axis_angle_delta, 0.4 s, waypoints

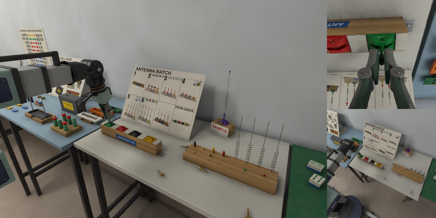R 18 625 99, 0 20 -98, -100 0 0, 7. Base. Camera 665 128 476, -52 75 -41, 83 56 -2

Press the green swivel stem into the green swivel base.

position: 0.0 0.0 -0.9; rotation: -0.99 -0.12 0.01 0.3; gripper: 0.0
base: 0.0 0.0 0.0
